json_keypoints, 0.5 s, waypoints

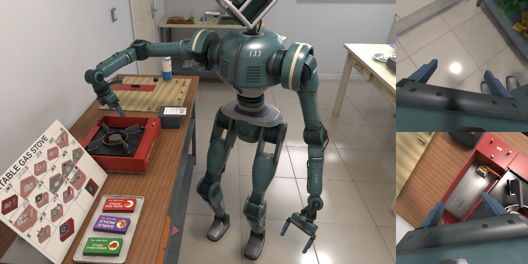R 352 -511 952, -38 5 -92, 24 97 -5, 89. L 224 370 468, 51 -17 -84, -35 -94 -2, 110. Base. Camera 1203 490 1618, -71 -46 -53, -54 84 -1
{"right": {"points": [397.3, -516.5, 1063.4, 338.6, -563.6, 955.1, 365.0, -457.8, 949.8]}, "left": {"points": [162.6, 390.3, 568.9, 201.3, 309.3, 466.1, 246.1, 431.3, 469.0]}, "base": [0.0, 0.0, 0.000]}

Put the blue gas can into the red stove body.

{"right": {"points": [247.0, -583.6, 1027.3, 153.7, -631.1, 944.1, 174.4, -514.9, 938.4]}, "left": {"points": [162.8, 390.3, 568.8, 201.4, 309.3, 466.0, 246.3, 431.2, 469.0]}}
